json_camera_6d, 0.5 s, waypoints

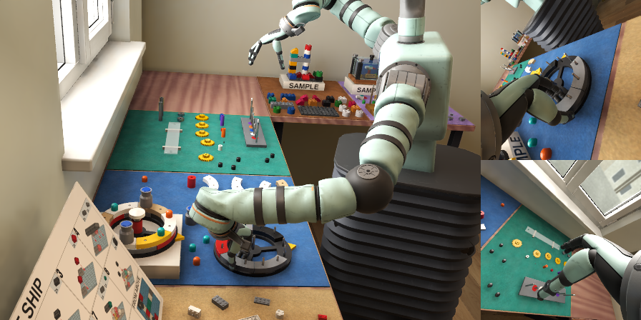R 81 -295 1498, -8 90 43, -96 -18 21, 81, tips 13 -10 103, 18 89 104, 3 90 105. L -5 220 1063, -8 90 43, -50 34 -80, 27, tips 13 -19 104, 17 -59 105, 4 -59 105. Base. Camera 1428, 8 -90 -43
{"right": {"position": [0.081, -0.295, 1.498], "rotation": [-0.264, 0.399, -0.878, -0.961, -0.181, 0.207], "gripper": 0.081, "thumb": [0.013, -0.010, 0.103], "index": [0.018, 0.089, 0.104], "middle": [0.003, 0.090, 0.105]}, "left": {"position": [-0.005, 0.220, 1.063], "rotation": [0.864, 0.279, -0.420, -0.498, 0.341, -0.797], "gripper": 0.027, "thumb": [0.013, -0.019, 0.104], "index": [0.017, -0.059, 0.105], "middle": [0.004, -0.059, 0.105]}, "base": [0.000, 0.000, 0.000]}

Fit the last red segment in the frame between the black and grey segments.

{"right": {"position": [0.081, -0.295, 1.498], "rotation": [-0.264, 0.397, -0.879, -0.961, -0.181, 0.207], "gripper": 0.081, "thumb": [0.013, -0.010, 0.103], "index": [0.018, 0.089, 0.104], "middle": [0.003, 0.090, 0.105]}, "left": {"position": [-0.001, 0.163, 1.074], "rotation": [0.835, 0.297, -0.463, -0.544, 0.325, -0.774], "gripper": 0.035, "thumb": [0.013, -0.015, 0.104], "index": [0.017, -0.063, 0.105], "middle": [0.004, -0.062, 0.105]}, "base": [0.000, 0.000, 0.000]}
